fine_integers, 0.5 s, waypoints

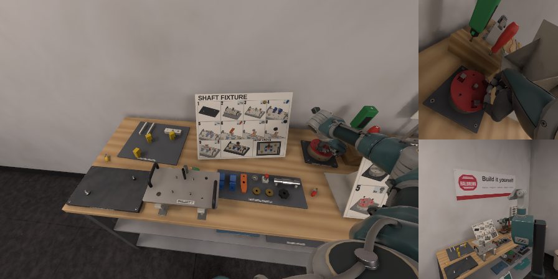R 395 -689 61, 2 -7 -100, -47 -88 6, 0, tips 18 35 106, 19 54 108, 6 45 63, -10 42 56, -22 41 51. Base. Head -20 47. Camera 127 -34 662, 64 -23 -73, -34 -94 0
39528,-68859,6062,29814,-7473,504,0,1780,3478,10610,1938,5387,10806,628,4479,6299,-1037,4239,5615,-2183,4138,5072,0,0,0,-3485,8203

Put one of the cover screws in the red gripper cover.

39528,-68859,5662,29814,-7475,505,24,1780,4078,10410,2037,4785,10448,628,4481,6291,-1057,4259,5592,-2144,4137,5065,6,16,1,-3480,8202
